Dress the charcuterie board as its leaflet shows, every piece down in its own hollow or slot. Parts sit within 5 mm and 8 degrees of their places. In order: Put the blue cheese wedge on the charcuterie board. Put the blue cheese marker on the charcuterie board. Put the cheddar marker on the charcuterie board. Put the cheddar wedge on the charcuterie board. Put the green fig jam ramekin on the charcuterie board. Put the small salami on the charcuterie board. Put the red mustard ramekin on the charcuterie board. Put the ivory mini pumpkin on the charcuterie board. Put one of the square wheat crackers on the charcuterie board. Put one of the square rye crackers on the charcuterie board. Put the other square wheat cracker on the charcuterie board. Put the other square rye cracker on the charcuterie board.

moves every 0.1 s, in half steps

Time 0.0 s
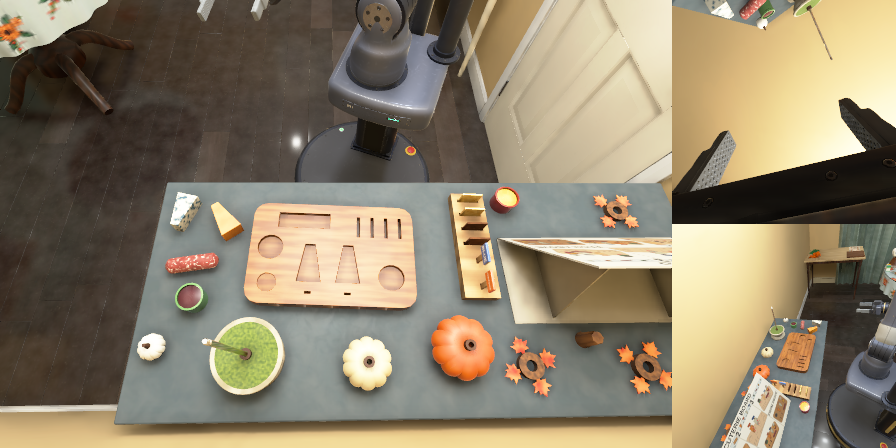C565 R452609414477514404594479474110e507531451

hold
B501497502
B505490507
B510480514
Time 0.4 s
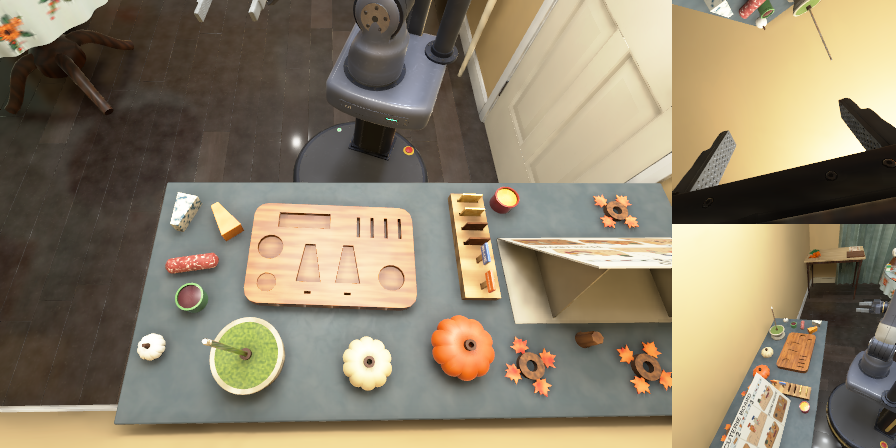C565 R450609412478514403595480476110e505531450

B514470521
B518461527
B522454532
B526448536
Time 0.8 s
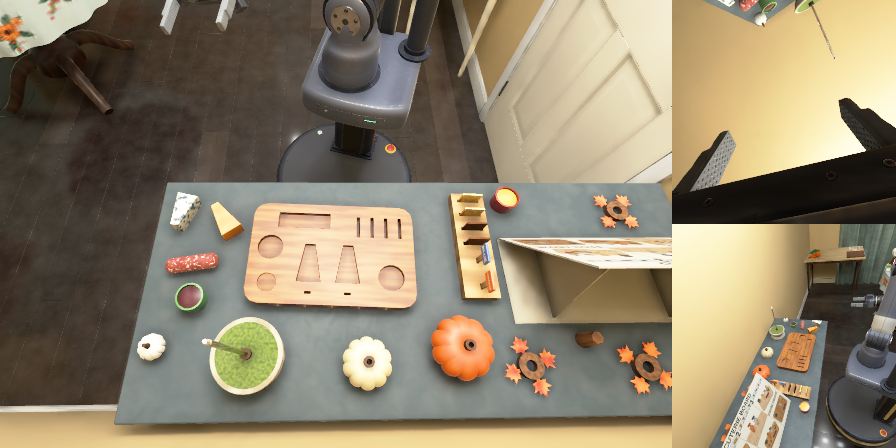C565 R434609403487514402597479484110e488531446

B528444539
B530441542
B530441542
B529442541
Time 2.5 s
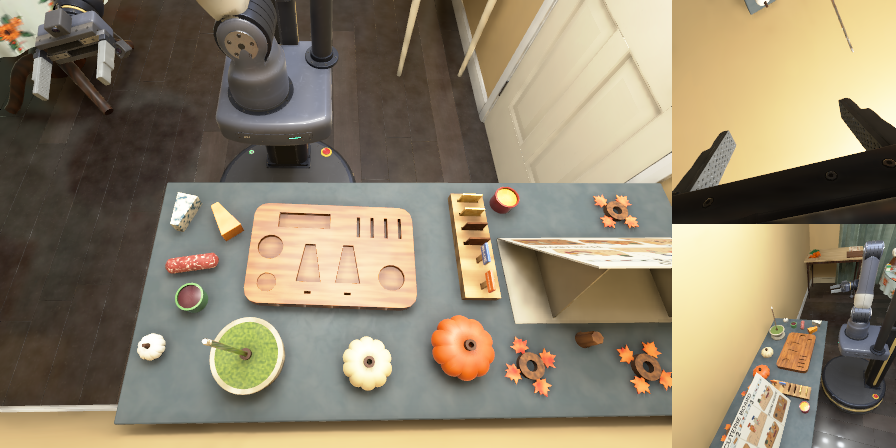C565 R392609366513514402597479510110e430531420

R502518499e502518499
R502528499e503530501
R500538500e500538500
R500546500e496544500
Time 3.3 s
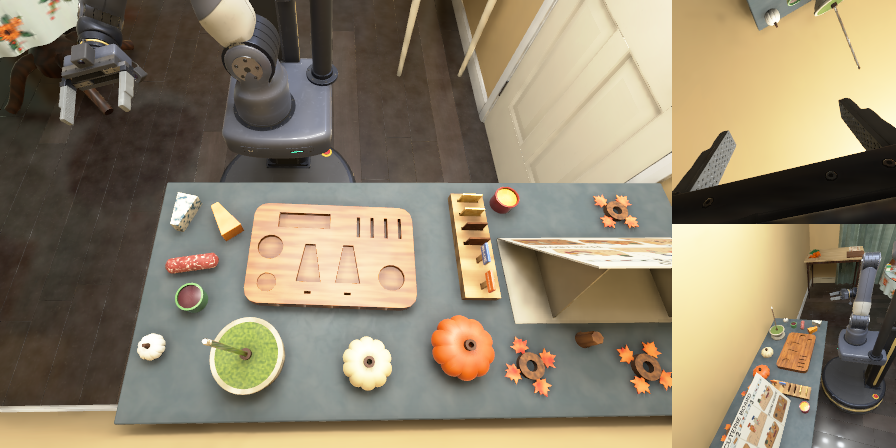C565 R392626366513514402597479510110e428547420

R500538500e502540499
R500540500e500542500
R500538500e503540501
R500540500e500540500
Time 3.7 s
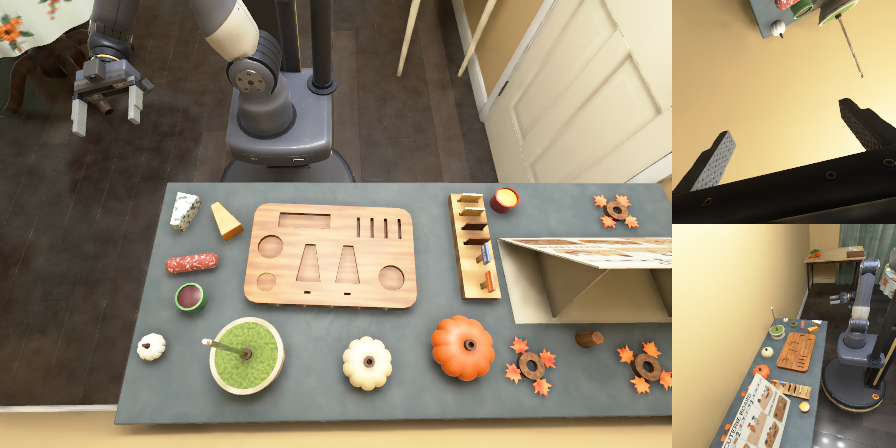C565 R392635366513514402597479510110e428555420

R500538500e502540499
R499540498e500540500
R502542499e500542500
R502540499e502542499
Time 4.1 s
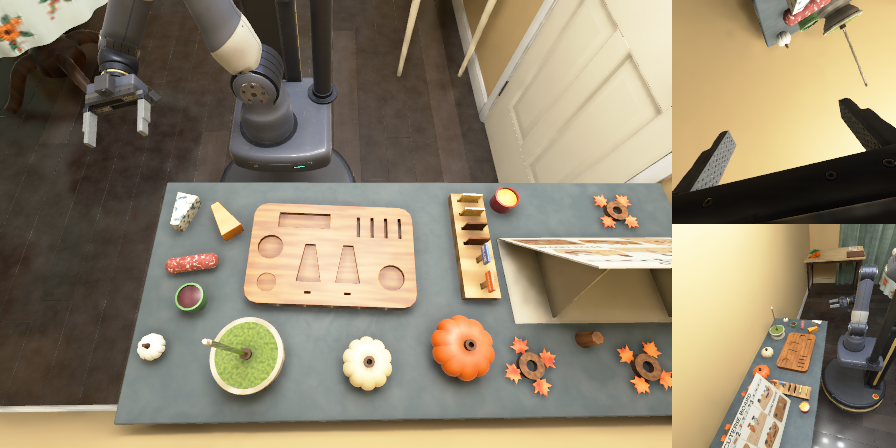C565 R392644366513514402597479509110e428564420

R500542500e500542500
R500542500e500542500
R500540500e502540499
R502538499e502540499
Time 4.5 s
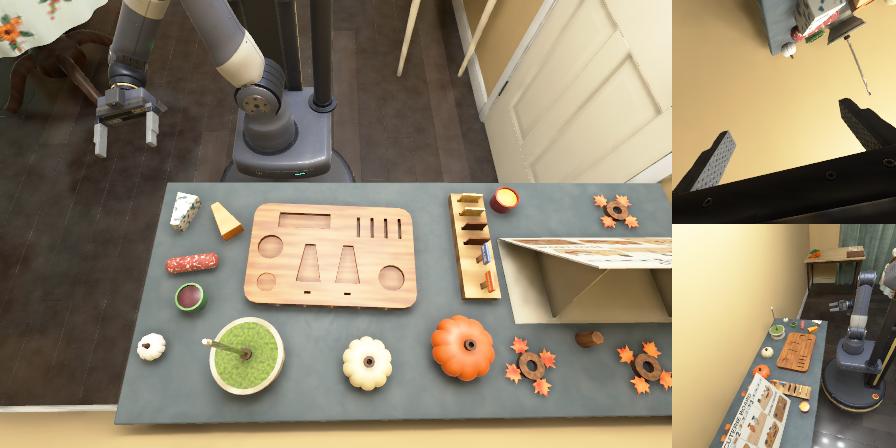C565 R392653366513514402597479509110e428573420

R500540500e502540499
R500534500e507540500
R500524500e513532499
R502512499e509518499
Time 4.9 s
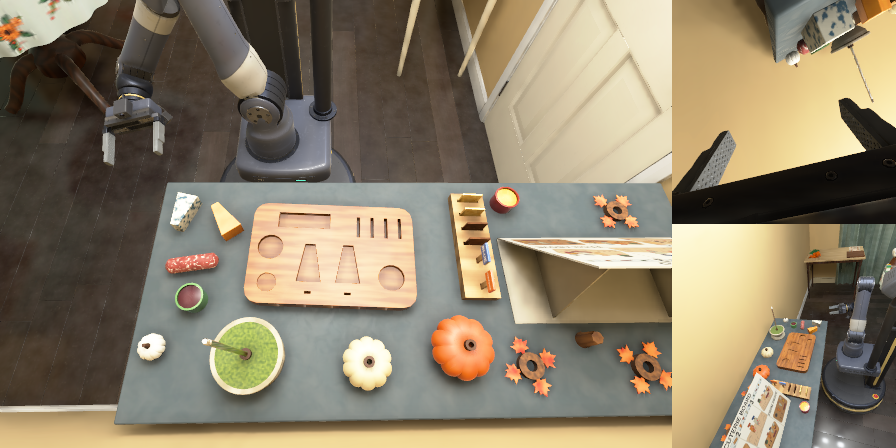C565 R392660366513514402597479510110e430582420

hold
hold
hold
hold
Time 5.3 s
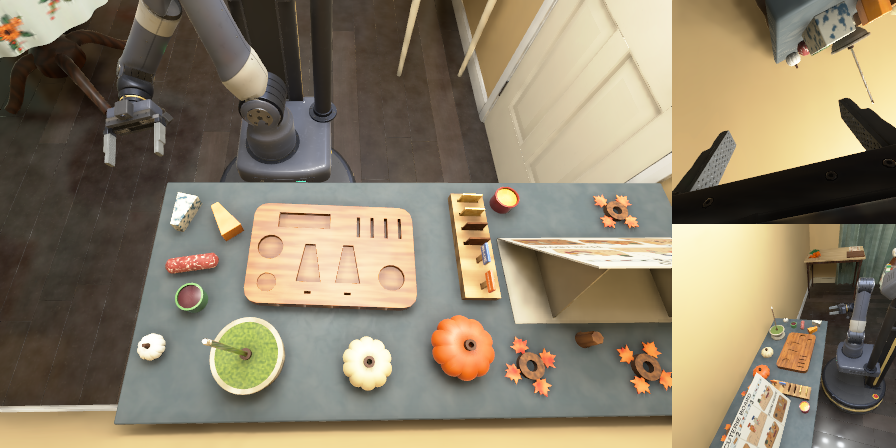C565 R392660366513514402597479510110e430582420

R501494494502502506494
R501486490502506515500
R499474484505508523500
R494464480507510529500
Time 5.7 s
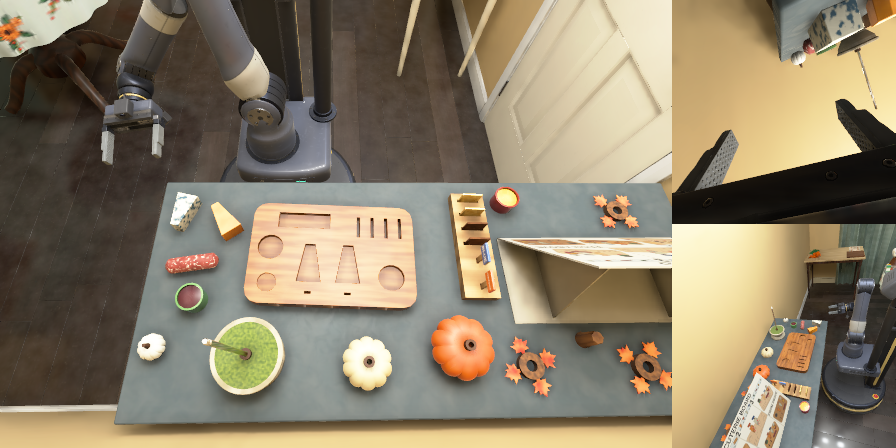C565 R392657364508517402599489506104e437580419

R492458477509510532500
R490458478512510533500
R490460478516508533500
R490460478516506533500
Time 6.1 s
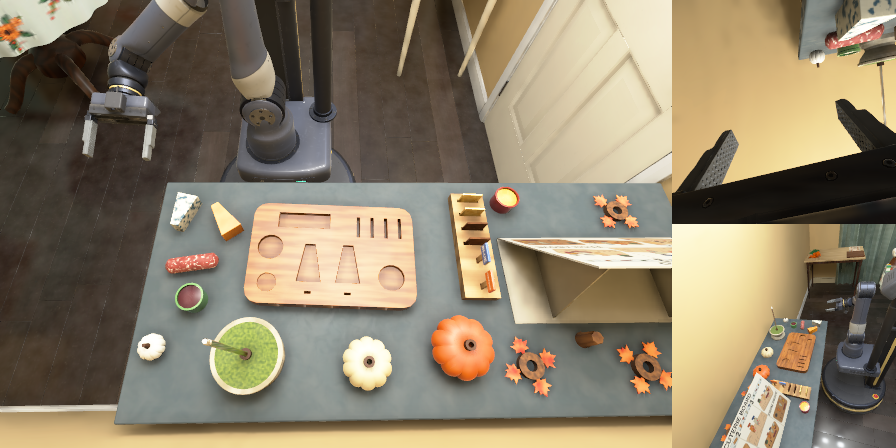C565 R390649359496527404599513499104e455578418

R492460479518506531500
R490462480520506532500
R492462479520504532500
R492464479521502529500
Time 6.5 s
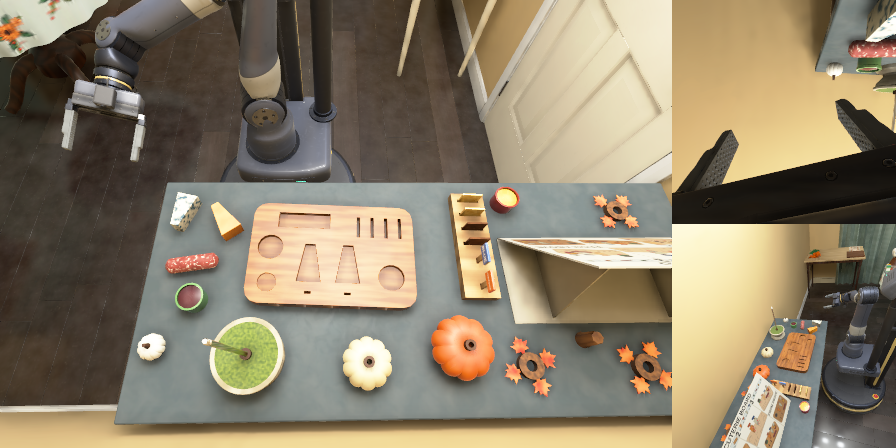C565 R388641355485538409593536500104e469579420

R494466480523500528500
R494466480525500529500
R495468477525500529500
R497468476524498527500
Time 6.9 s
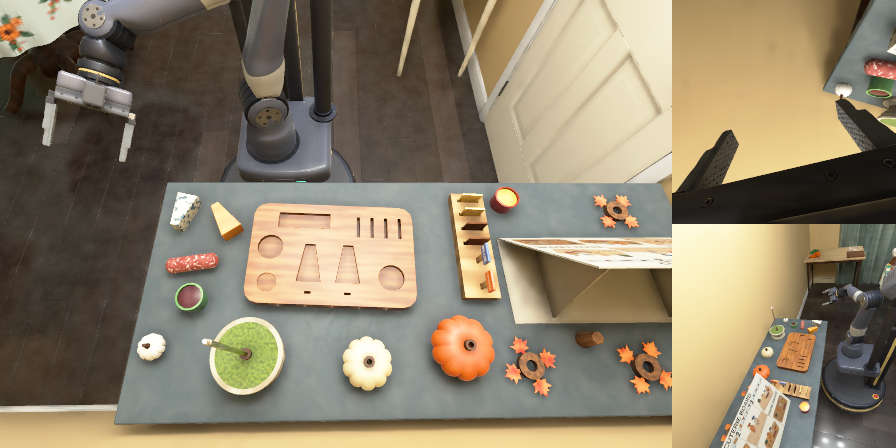C565 R387634350475550417583555508104e477580425

R499470477526496526500
R501470476528496525500
R504472473527496523500
R509476473527496523500
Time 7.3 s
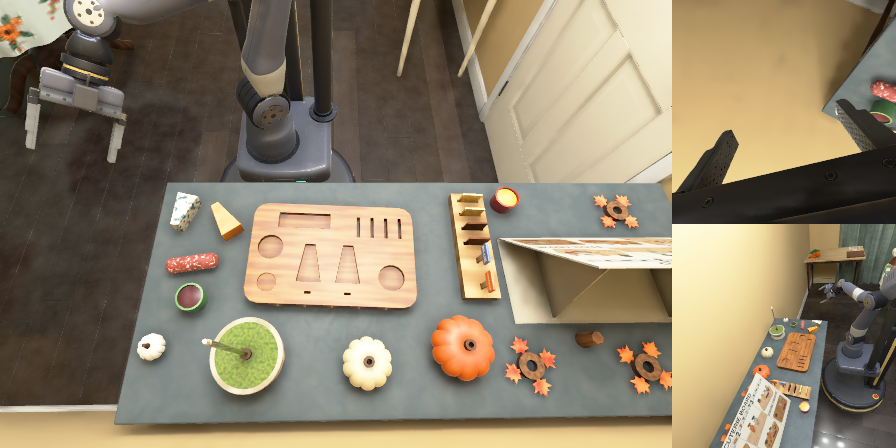C565 R387627345467560427571566523104e477581430

R513484473528494522500
R519490471530494521500
R525500472530494521500
R530508476530492521500
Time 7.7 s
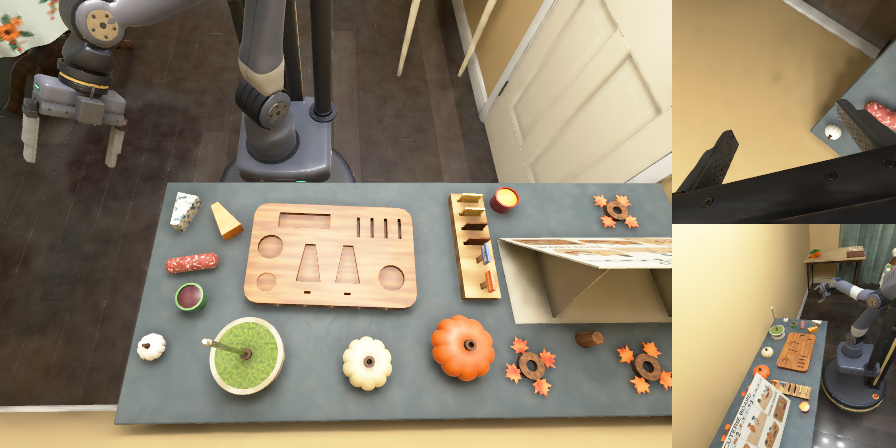C565 R391625339459569440559570541104e473580434

R533516481529492519500
R535524485531492518500
R537532488532492517500
R540536491532494517500
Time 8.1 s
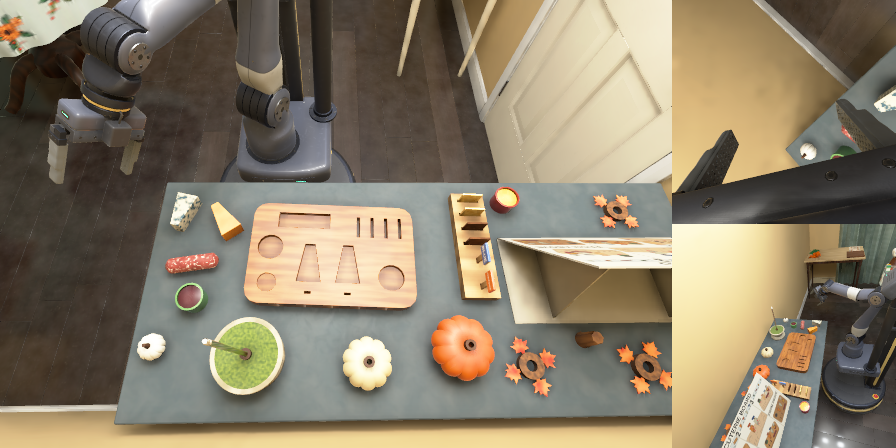C565 R398630336452575455546565560104e467580435

R542538495532494517500
R543540496532494517500
R543544496534494516500
R542546499535494513500
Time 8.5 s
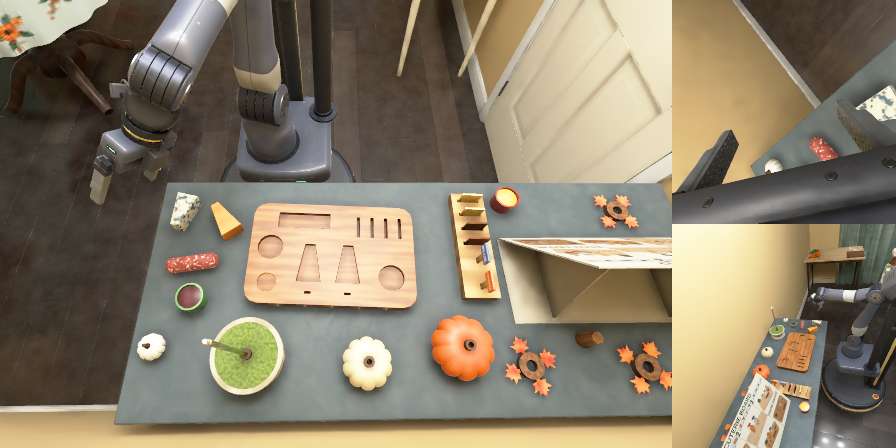C565 R408638335444577471535554577104e461579431

R544550503534494512500
R547552503535496511500
R546552506536496508500
R546554509535496503500
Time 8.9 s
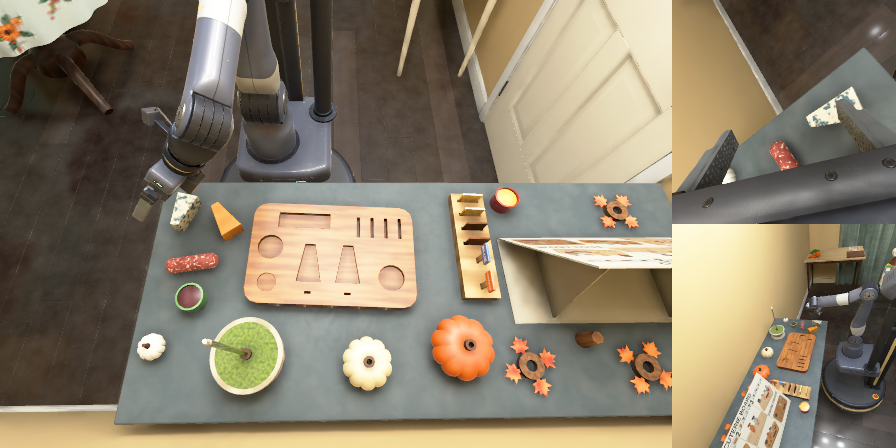C565 R417649336438578490528534590104e458578421

R543556511535494499500
R540558510536494496500
R526552512531494492500
R512544511523494492500
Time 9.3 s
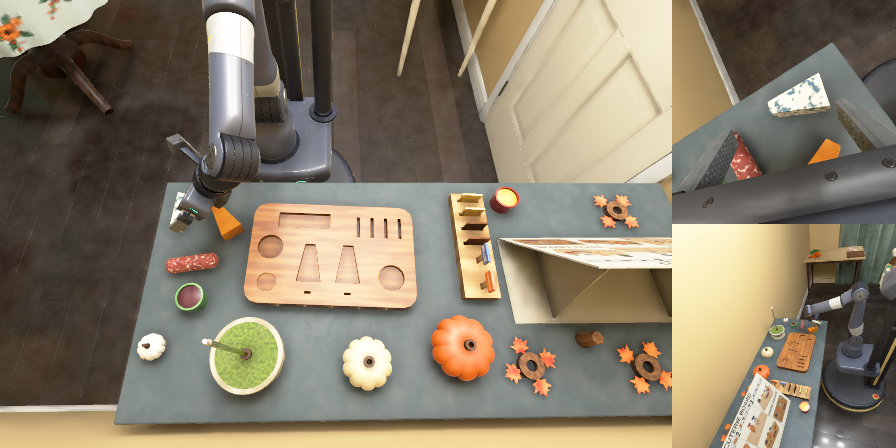C565 R426661338439579507524510597104e458578409

R499534510516496492500
R494524506510496494500
R492510503505498497500
R497502502
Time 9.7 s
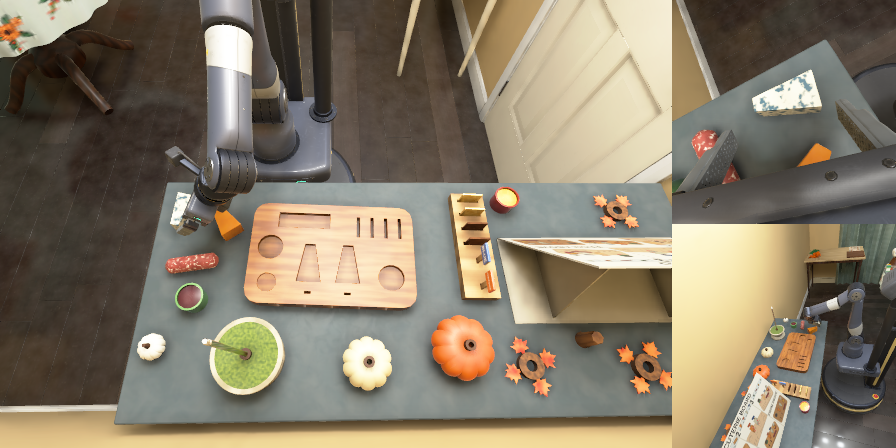C565 R425666339442581513521500598104e458579405

hold
hold
R484506505
R469514510
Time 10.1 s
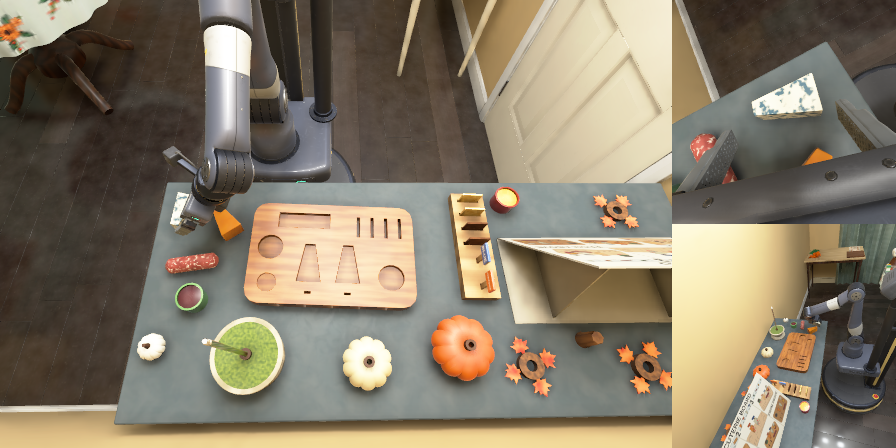C565 R423667340442581513522500598104e458579405

R464526514499502498500
R465536513499502498495
R475534509
R484528505500500500495
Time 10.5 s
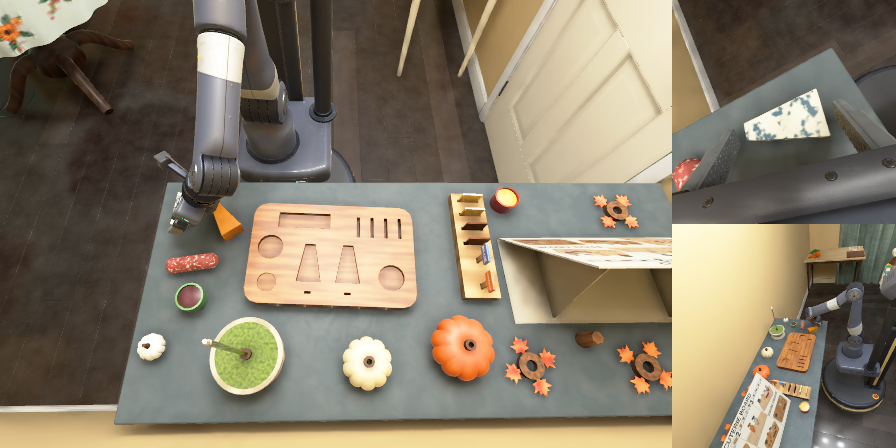C565 R417674342443581513523500597098e457579403

R492522503500500500495
R494516502
R496508500500500500496
hold
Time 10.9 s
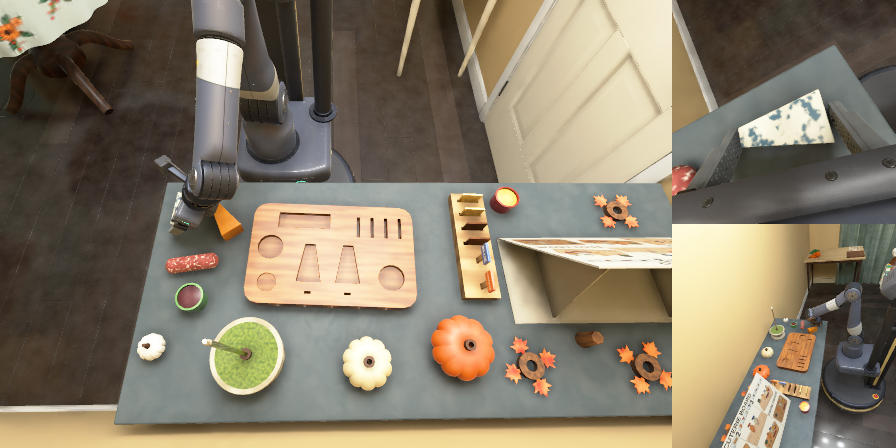C565 R416677343443581513523500597090e456579401

R500500500
R500500500500500500495
hold
R500500500500500500495
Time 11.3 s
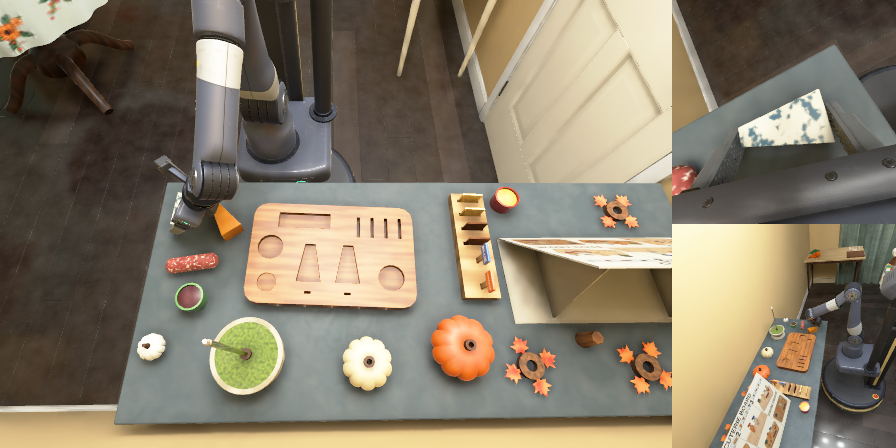C565 R416677342443581513523500597081e456580401

hold
R500498500500500500495
hold
R498500501500500500495
hold
R499498503500500500504
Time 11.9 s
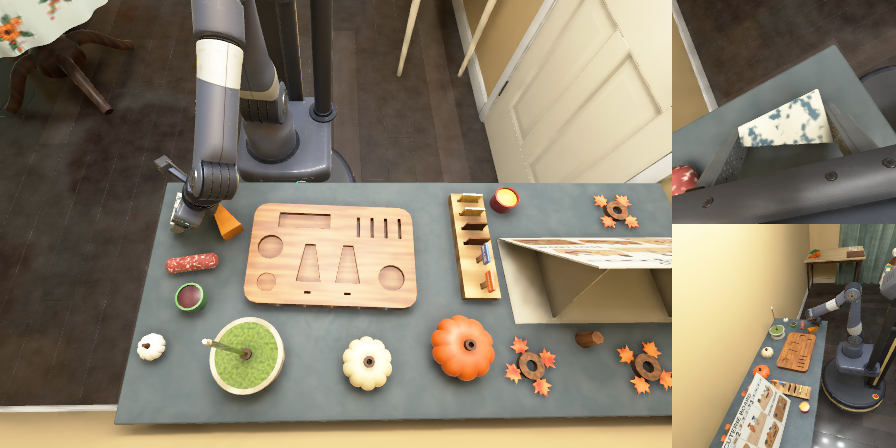C565 R416677342443581513523500597079e456580401

hold
R500500500
R500498500500498500500
R499486498500496500500
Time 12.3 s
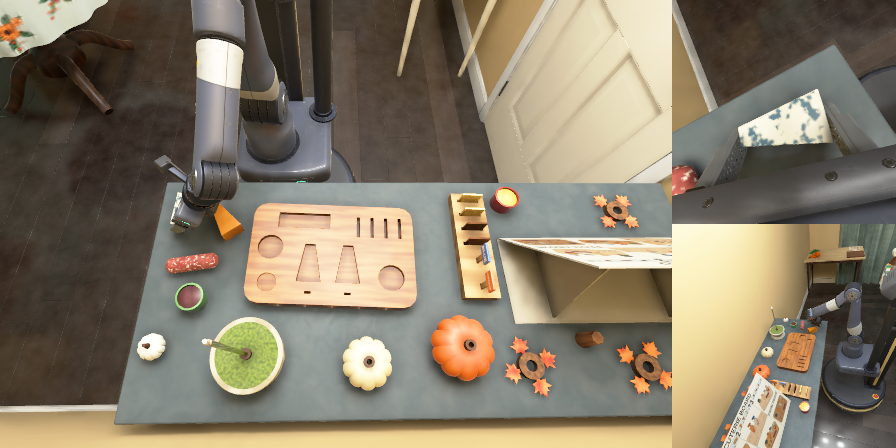C565 R416677343443581513522500598078e456579401

R499472498500490500500
R502462496500482500500
R507458493498474501500
R512458490500468500500
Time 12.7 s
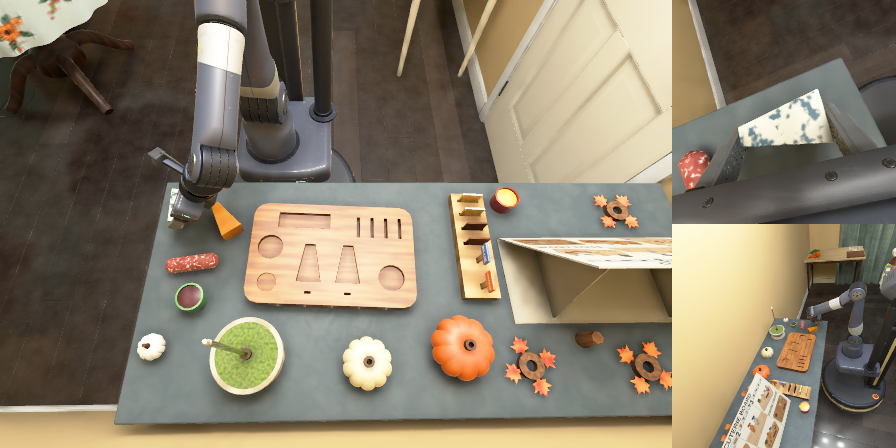C565 R416670342442581505510500600078e457578409

R516458488500464500500
R519460485500462500500
R521466484501464502500
R524470482501464502500
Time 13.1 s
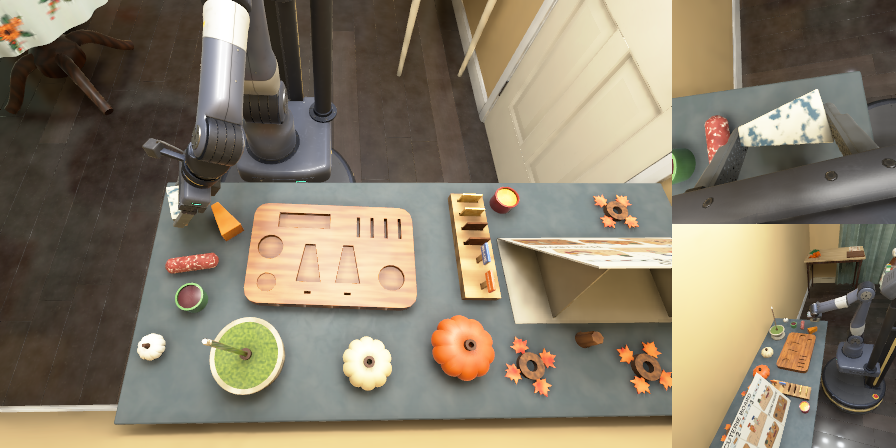C565 R420662338442581490482500598078e458578419

R526472481500464500500
R529474482500464500500
R530476483500464500500
R530480483500462500500
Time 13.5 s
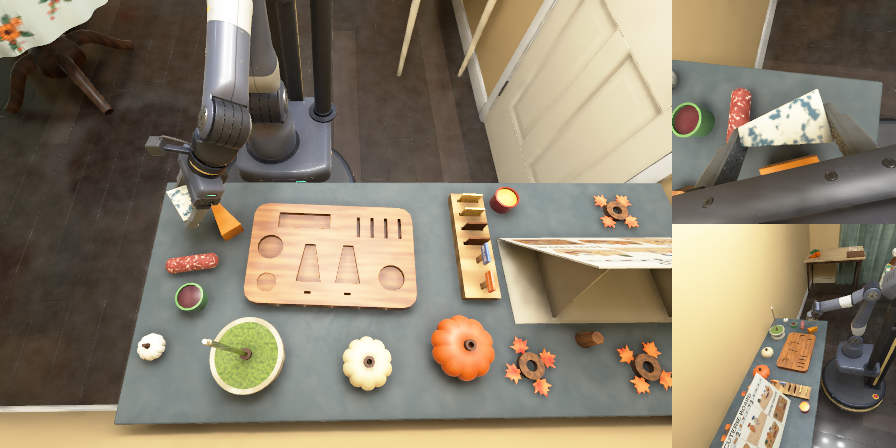C565 R427657334447581475456499590078e458578427

R530482481499462498500
R531482482499464498500
R531482482500464500500
R533486481500464500500
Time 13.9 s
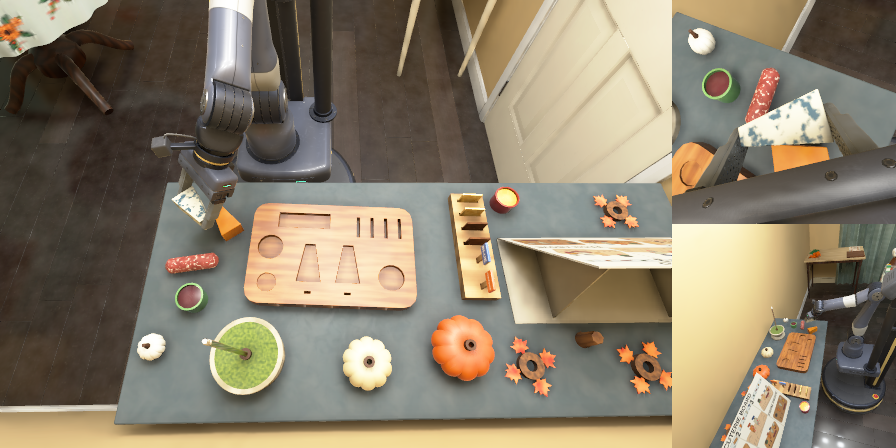C565 R433653330456581461433500574078e457579432

R533488481500464500500
R533490484500462500500
R533490484500462500500
R534490486500464500500
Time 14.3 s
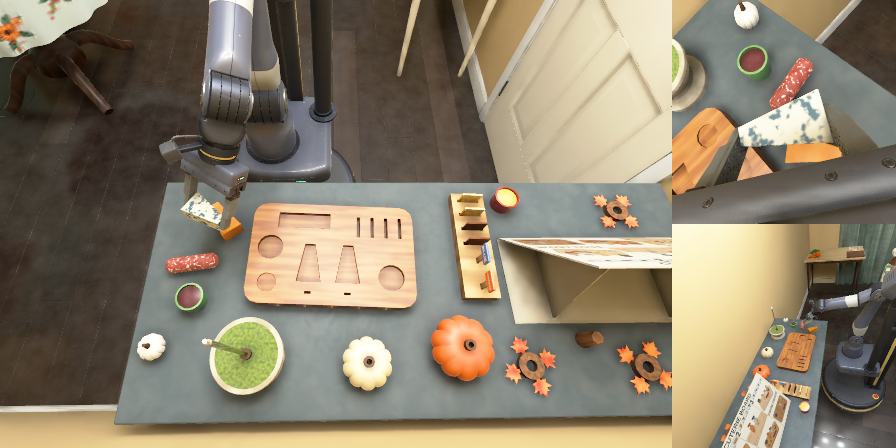C565 R441651326469581450415499552078e457579436

R535492485500464500500
R535492485500462500500
R533494484500464500500
R534494486500464500500
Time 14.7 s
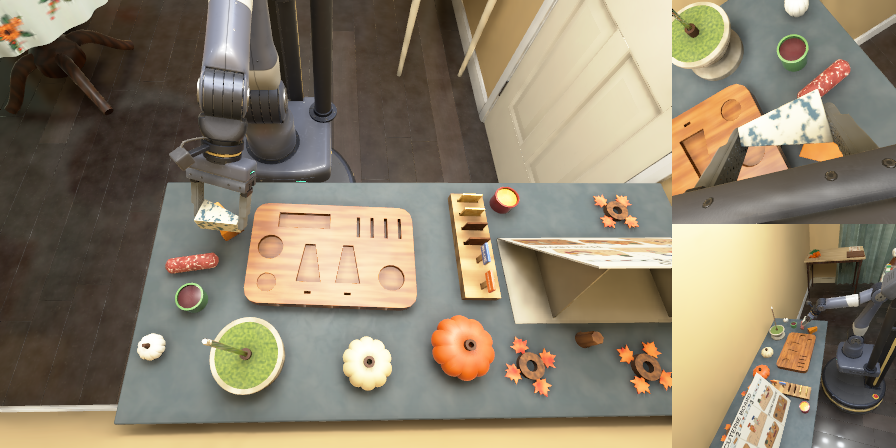C565 R448649323484581444404499527078e458580436

R534496486500464500500
R534496486500462500500
R535498487500462500500
R535498487500462500500
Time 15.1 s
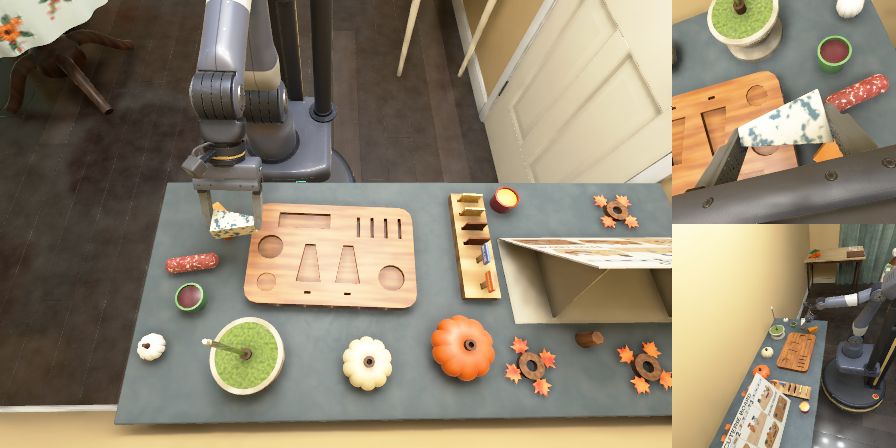C565 R456649320500581441400499499078e458579435

R535500487500464500500
R533500488500464500500
R534500490500462500500
R536500489500462500500
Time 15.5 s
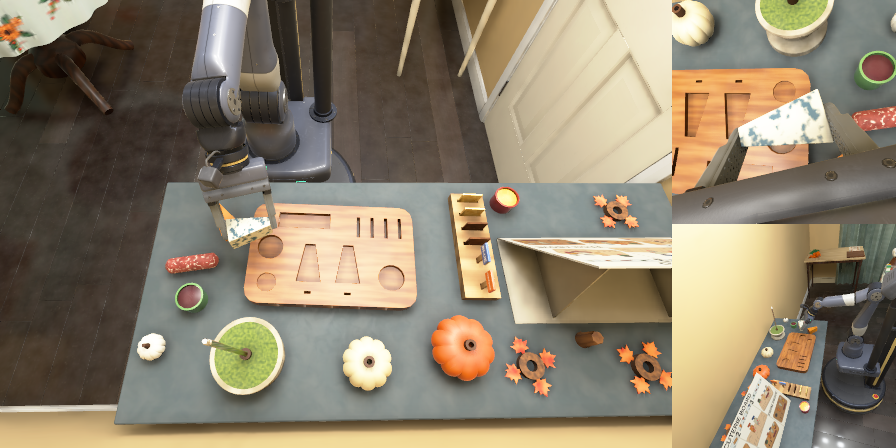C565 R464649317516581444404499472078e458579431

R534502490500464500500
R534504490500464500500
R534502490500462500500
R532504491500462500500
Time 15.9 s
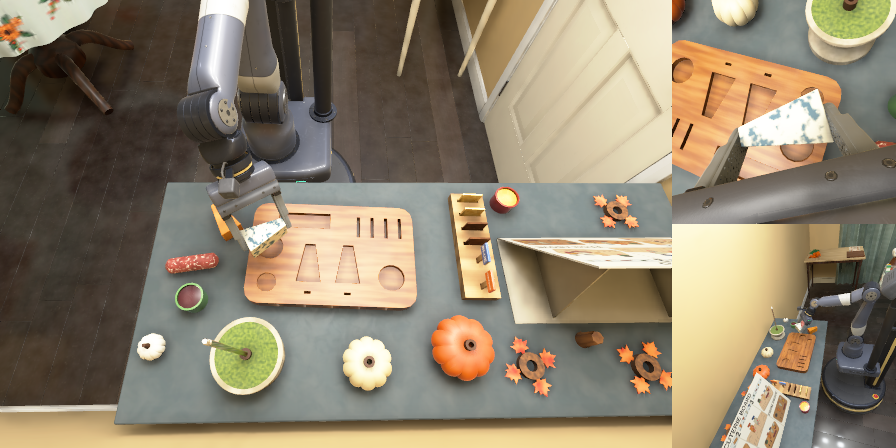C565 R472649315530581450416499446078e458578424

R532504491500464500500
R532506491499464498500
R532508491499464498500
R531510492500464500500
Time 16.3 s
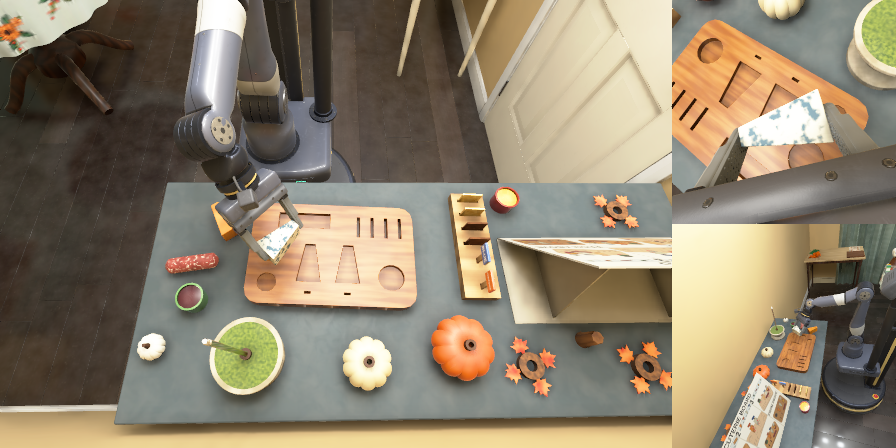C565 R479651313543581460433499425078e458578416

R531510492500462500500
R531512492500462500500
R532514494502464499500
R528518496500464500500
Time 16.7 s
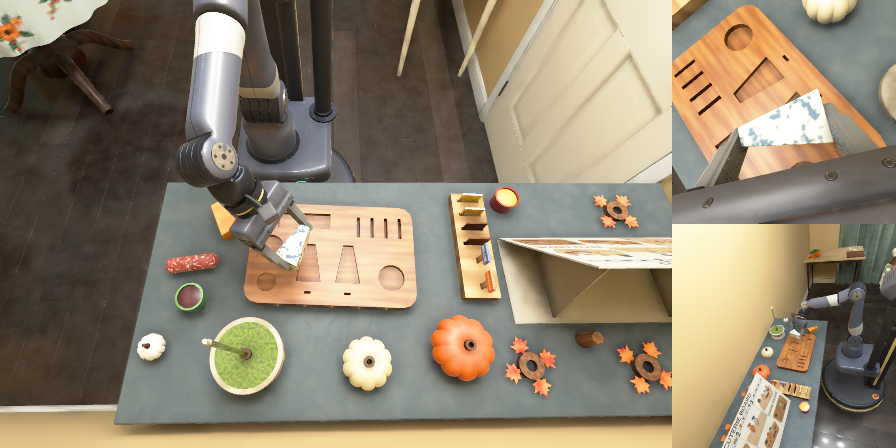C565 R486654311552581474457499410078e457579405

R524520497500464500500
R518522495500468500500
R515524498500472500500
R510522501500474500500
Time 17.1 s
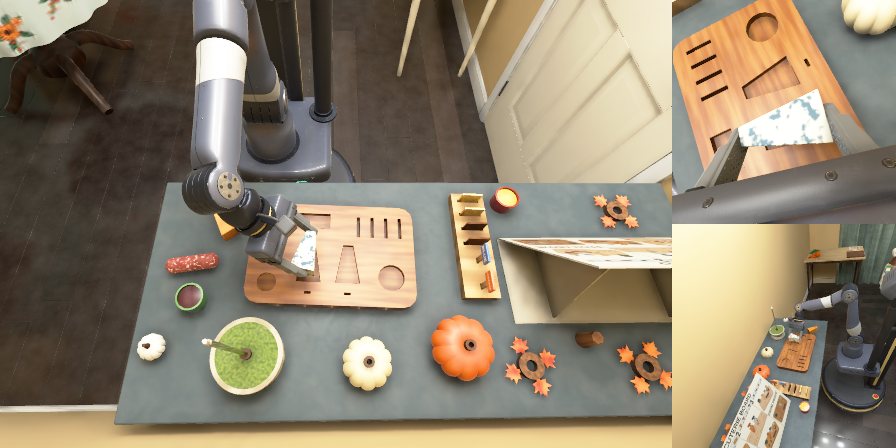C565 R490658310557581488480499402078e458581395

R506520501500478500500
R501518502500482500500
R499518503500486500500
R499518503500492500500
